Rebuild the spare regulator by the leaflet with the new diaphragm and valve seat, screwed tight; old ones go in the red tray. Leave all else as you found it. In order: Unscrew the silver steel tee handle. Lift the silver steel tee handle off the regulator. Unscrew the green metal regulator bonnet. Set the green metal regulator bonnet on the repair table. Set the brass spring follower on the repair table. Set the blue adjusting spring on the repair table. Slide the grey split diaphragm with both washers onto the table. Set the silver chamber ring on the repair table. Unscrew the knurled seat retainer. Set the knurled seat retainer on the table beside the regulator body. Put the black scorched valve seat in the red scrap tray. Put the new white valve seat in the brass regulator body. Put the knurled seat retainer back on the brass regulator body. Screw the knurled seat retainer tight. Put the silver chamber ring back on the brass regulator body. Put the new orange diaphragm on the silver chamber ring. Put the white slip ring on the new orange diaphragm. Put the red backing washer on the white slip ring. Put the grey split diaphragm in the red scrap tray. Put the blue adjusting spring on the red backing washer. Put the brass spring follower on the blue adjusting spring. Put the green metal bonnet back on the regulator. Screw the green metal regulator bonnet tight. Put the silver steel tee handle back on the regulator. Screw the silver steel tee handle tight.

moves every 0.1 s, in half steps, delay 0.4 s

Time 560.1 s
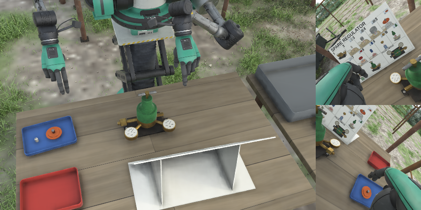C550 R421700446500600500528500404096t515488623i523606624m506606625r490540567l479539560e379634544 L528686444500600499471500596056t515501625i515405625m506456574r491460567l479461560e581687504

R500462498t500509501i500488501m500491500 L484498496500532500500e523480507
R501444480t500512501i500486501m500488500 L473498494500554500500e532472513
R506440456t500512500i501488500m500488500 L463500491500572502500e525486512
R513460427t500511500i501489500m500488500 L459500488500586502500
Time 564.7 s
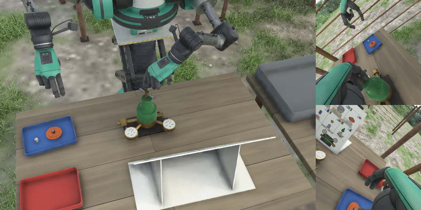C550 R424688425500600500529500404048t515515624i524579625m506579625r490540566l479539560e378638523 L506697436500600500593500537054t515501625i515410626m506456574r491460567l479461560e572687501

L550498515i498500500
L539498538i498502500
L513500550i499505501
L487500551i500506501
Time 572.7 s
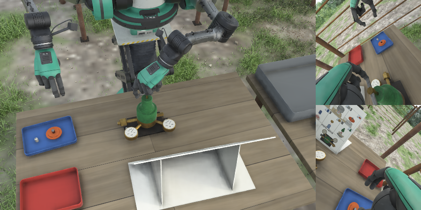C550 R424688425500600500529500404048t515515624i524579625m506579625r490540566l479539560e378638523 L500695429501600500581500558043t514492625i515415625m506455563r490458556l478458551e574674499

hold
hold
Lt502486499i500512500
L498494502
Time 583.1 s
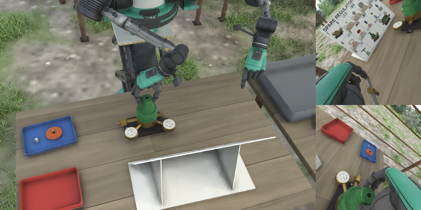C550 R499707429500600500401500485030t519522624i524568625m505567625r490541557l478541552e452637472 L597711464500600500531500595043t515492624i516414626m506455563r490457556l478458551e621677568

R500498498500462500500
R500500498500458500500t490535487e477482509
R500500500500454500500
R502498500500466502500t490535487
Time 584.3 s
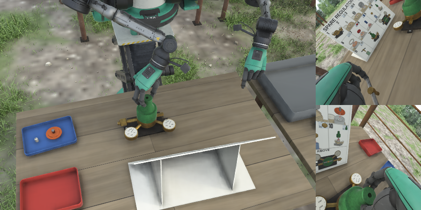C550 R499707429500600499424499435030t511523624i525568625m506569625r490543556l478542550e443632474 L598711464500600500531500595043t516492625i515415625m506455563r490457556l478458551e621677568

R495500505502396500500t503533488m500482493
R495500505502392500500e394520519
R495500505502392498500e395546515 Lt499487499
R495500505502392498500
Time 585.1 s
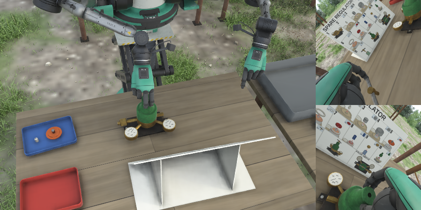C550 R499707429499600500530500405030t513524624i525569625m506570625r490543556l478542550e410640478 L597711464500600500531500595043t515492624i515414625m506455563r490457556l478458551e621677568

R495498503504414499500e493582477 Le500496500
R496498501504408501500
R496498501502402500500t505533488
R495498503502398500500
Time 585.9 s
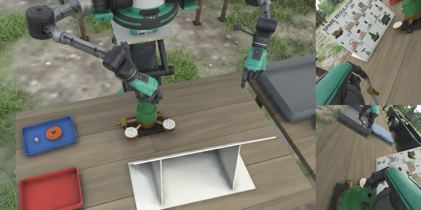C550 R499707429500600499599501512031t513524624i524569625m506570625r490543556l478542550e410662471 L597711464500600500531500595043t515492624i515414625m506455563r490457556l478458551e621676568

R497498504502462502500t506533488
R497498504500490500500
hold
Rt506533488i498483494m500483493
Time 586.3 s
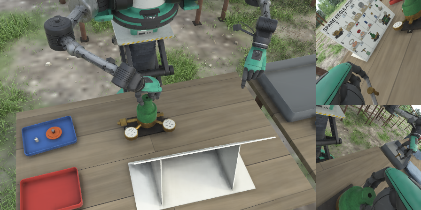C550 R499707429500600499562500578031t513523624i524569625m506569625r490543556l478542550e429664465 L597711464500600500531500595043t515492624i515414625m506455563r490457556l478458551e621676568

R498498502500504502500t503516496i499492498m500491497
R498498502500506502500t499500500i499500500m500500501
R498498502498512500500t500499500i499501500m500501500
R498498500498522500500t500499500i500502500m500502500
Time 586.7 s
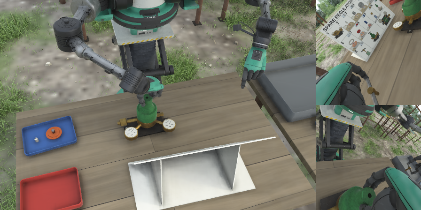C550 R499707429500600500555500584031t514523624i524568625m506569625r490543556l478542550e430664464 L597711464500600500531500595043t516492625i515414625m506455563r490457556l478458551e621676568

R498500500500550500500t501499500i500502500m500502500
R500500500500588500500t501498500i500503500m500503500e414496524
R500500502498612500500t502494500i500507500m500507500r500499502l500499501 Lt499487499
R498498502498618500500t501496500m500507499r500498506l501498505e405476545
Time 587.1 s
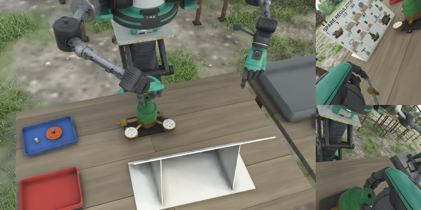C550 R499706429500600500560500580035t513520624i524570625m506571626r490543556l478542550e428664465 L597711464500600500531500595043t516492625i515414625m506455563r490457556l478458551e621676568

R500496502498612498500t501498500i500503500m500503499r500498504l500499504
R501496504499602496500r500497504l501499506e448460537 Le500496498
R501500504499594496500m500498500r500498504
R502498500498590498500l501499504
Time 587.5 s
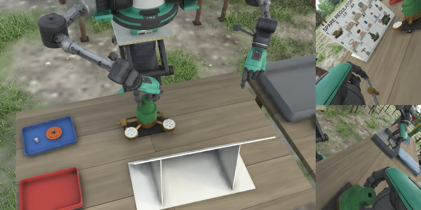C550 R499707429498600499596502526045t514516624i524576626m506577626r490543557l478541551e409662471 L597711464500600500531500595043t515492625i515414625m506455563r490457556l478458551e621676568

R502498500500588498500r500500502l500500502
R502500502500590500500r500500502e520454501
R500498502498594502500r500501501 Le499508496
R502498500498598502500r500501501 Lt502487500
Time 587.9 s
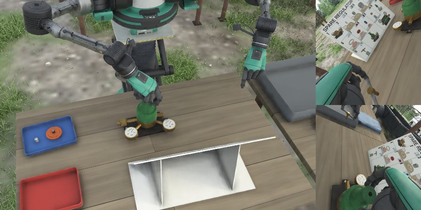C550 R498707429499600500589501454047t515516624i524577626m506578625r490539563l479539558e402654477 L597711464500600500531500595043t515492624i515414625m506455563r490457556l478458551e621676568

R502502500498606500500e578460477
R500500500498614502500r500500501
R500498500500618502500e609472475
R502500502500620502500
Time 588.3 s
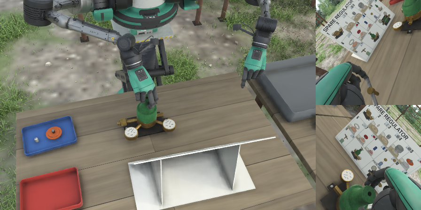C550 R498706429500600500540500408046t515516624i524577626m506577625r490540565l478539559e409645476 L597710464500600500531500595043t514492624i515414625m506455563r490457556l478458551e621677568

R502500502500620502500e610500482
R502500502502618502500e603510487
R500500502502618502500e597504498
R499502504502614502500e588500507
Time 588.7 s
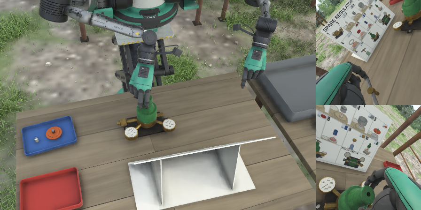C550 R499706429501600499458500409046t515516624i524577626m506577625r490540566l478539559e430640471 L597711464500600500531500595043t516492625i515414625m506455563r490457556l478458551e621677567

R502498502502574502500
R502498502502528500500
hold
hold
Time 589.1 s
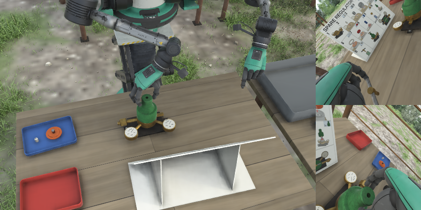C550 R498707429500600499403500475046t515516624i524577626m506577625r490540566l478539559e451640470 L597711464500600500531500595043t516492625i515414625m506455563r490457556l478458551e621677568

Rt500502500i500497500m500498500
Rt500505500i500495500m500496500
Ri500494500m500496500 Lt499487499
Rt500504500i500494500m500496500
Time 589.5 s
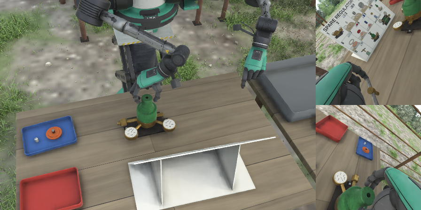C550 R499706429500600500400500498046t515516624i524577626m506577625r490540566l478539559e453641470 L597710464500600500531500595043t516492625i515414625m506455563r490457556l478458551e621677568

Rt500501500i500494500m500496500
Rt500499500i500499500m500496500
Rm500496500
Rm500496500
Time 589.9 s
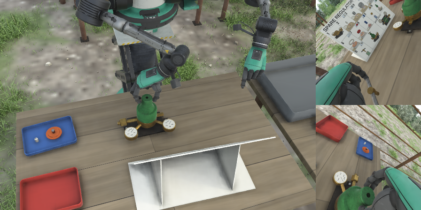C550 R499706429500600500400500497038t515519624i524572626m506573625r490540566l478539559e453641470 L597711464500600500531500595043t515492625i515414625m506455563r490457556l478458551e621677568

Rt500501500i500498499m500501500
Rt501508499i499495499m500498499r500500499 Lt502487499
Rt501513498i499493498m500495498r500500497l501500497
Rt501514497i499492498m500494498
R500500500500496500500t501514497i499492498m500494498r500500497
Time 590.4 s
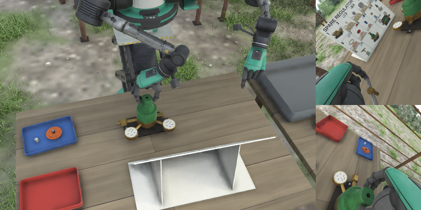C550 R499706429500600500400500497036t515518624i524570626m506568625r490540566l478539559e453641470 L597710464500600500531500595043t514492624i515414625m506455563r490457556l478458551e621677568

R500500500500460500500r500500497l501500498e481480507
R500498500500416500500r500500497l501500498
R500498500500394500500t501512498r500500497l500500498e434466513
R500500500500390500500t501514497i499491498m500493498r500500497l500500498
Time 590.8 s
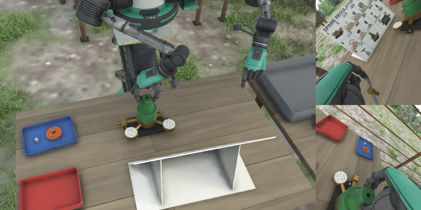C550 R499707429500600500400500496033t515521624i524569625m506568625r490540563l479539557e453641470 L597711464500600500531500595043t516492624i515414625m506455563r490457556l478458551e621677568

R500500502500390500500t500517497i499489498l500500498e411484513
R500498502500392500500t500519496m500492498r500501498l500501498
R502500502502392500500t500518496i498488497m500491497e398506518
R502500502502390500500l500501499
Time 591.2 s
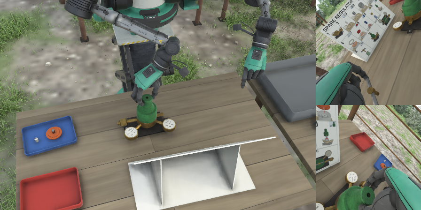C550 R499706429500600500426499432032t516521624i524569625m506568625r491540559l479539554e440635472 L597711464500600500531500595043t516492624i515414625m506455563r490457556l478458551e621677568

R501500504502390498500r499501499l500501499e400532522
R499500506502392498500
R499500506502398498500
R499500506502406498500r500502499l500501499e454538510
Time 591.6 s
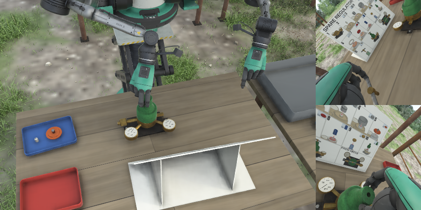C550 R499706429499600500499500400032t515522624i524570626m506568625r491540558l479540552e419636476 L597710464500600500531500595043t516492624i515414625m506455563r490457556l478458551e621677568

R499500506502412498500
R501500506502416498500e484560488
R499498506502416498500e496580475
R497500504504408501500e516576470
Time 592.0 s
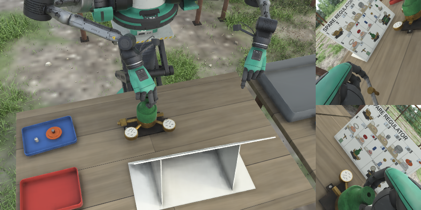C550 R499706429499600499569500427032t514523624i524570626m506569625r490542557l478542551e405645479 L597711463500600500531500595043t516492624i515414625m506455563r490457556l478458551e621677568

R497500504504400501500
R497498506504394501500
R497500506504392501500e580516461 Lt499487500
R497500504504390501500
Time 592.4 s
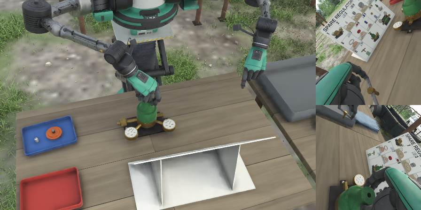C550 R499706429499600498599501483032t513523624i524570625m506569625r490543556l478542551e404659475 L597711464500600500531500595043t516492624i515414625m506455563r490457556l478458551e621678568

R497498504504390503500t504517496
R497498504504422503500t504516496
R497498504502466500500
Rt503518496
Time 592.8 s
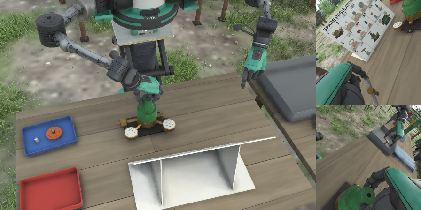C550 R499706429500600498581501559032t513523624i524570625m506569625r490543556l478542551e420664467 L598710464500600500531500595043t515492625i515414625m506455563r490457556l478458551e621677568

Lt502487499
Rt502517496i499490497m500492497
R496498501502504502500t501507499i500496499m500496499
R498498502502506502500t501500500i500501500m500501500
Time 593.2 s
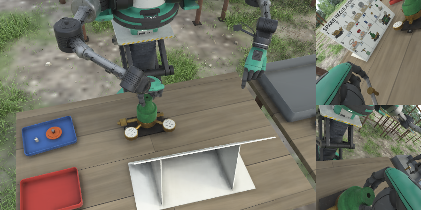C550 R499706429501600499555500583032t514521624i524569625m506568625r490543556l478542551e430665464 L597711464500600500531500595043t514492625i515414625m506455563r490457556l478458551e621677568

R498498502500512502500t501499500
R496498501500522500500t501499500i500502500m500502500e475492504
R498500502500554500500t501498500i500502500m500502500
R498500502500592500500t500496500i500504500m500503500
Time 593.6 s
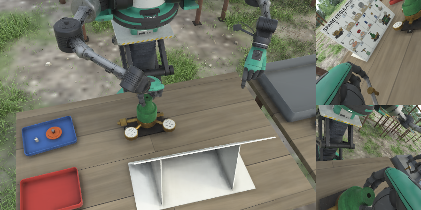C550 R499706429500600500556500583034t514520624i524570625m505569625r490543556l478542551e430665464 L597711464500600500531500595043t515492624i515414625m506455563r490457556l478458551e621677568

R498498502500614500500t500495500i500505500m500507500r500500503l500498503e395488539
R498498502500620498500t500498500m501505500r500499504l500499503
R500496502499612496500t501500500m501503500r500498507l501498506e425468544
R502498502499602496500i500501500l500499504
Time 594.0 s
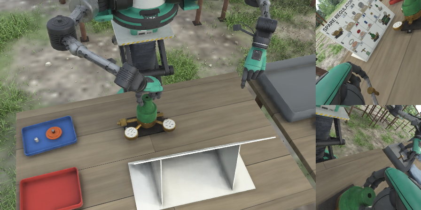C550 R499707429499600499584502555039t514518624i524573625m505572625r490543556l478542551e419664467 L597711464500600500531500595043t515492624i515414625m506455563r490457556l478458551e621677567

R504498503500594498500r500500503l500500503e472458528
R502500502500590498500r500500502l500500502
R500498502498590500500r500500502
R500498502498590500500e522460499
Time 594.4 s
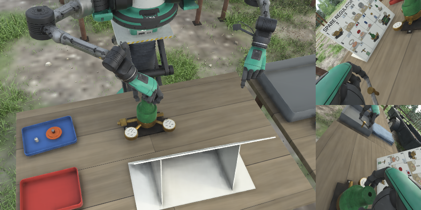C550 R499706429499600499597501476046t515516624i524577625m506577625r490541563l478540556e403658475 L597710464500600500531500595043t515492624i515414625m506455563r490457556l478458551e621677568

R502498500498594500500r500499501l501500501e540454492
R502500500500600500500r500499501
R502500498500608500500e582460476
R500498498498616502500l500499501
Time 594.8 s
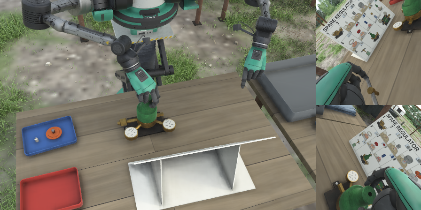C550 R499706429499600500562500421046t515516624i524577625m506577625r490541565l478540558e404650477 L597711464500600500531500595043t515492624i515414625m506455563r490457556l478458551e621677568

R500498500498620502500e613470476
R500500502500620502500
R500500502500620502500e609500484
R500502502500620502500e603508489
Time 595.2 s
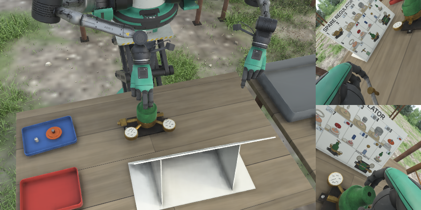C550 R499706429500600500488500401046t515516624i524577625m506577625r490540566l479539559e420641473 L597710464500600500531500595043t515492624i515414625m506455563r490457556l478458551e621677568

R500502502502620502500e601500501
R502500502502612502500e588498509
R502498502500570502500
R500498502500524500500
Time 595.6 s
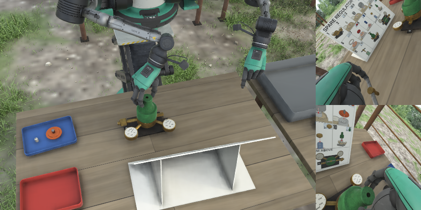C550 R499706429500600499415500447046t515516624i524577625m506577625r490540566l479539560e442641469 L597711464500600500531500595043t515492624i515414625m506455563r490457556l478458551e621677568

hold
hold
Rt500503500i500497500m500497500
Rt500505500i500495500m500495500
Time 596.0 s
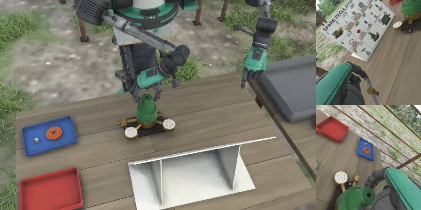C550 R499706429499600500400499498046t515516624i524577625m506577625r490540566l479539560e453641470 L597711464500600500531500595043t515492624i515414625m506455563r490457556l478458551e621677568

Rt500505500i500495500m500495500
Rt500504500i500495500m500495500
R500498500t500499500i500495500m500495500
Ri500495500m500495500
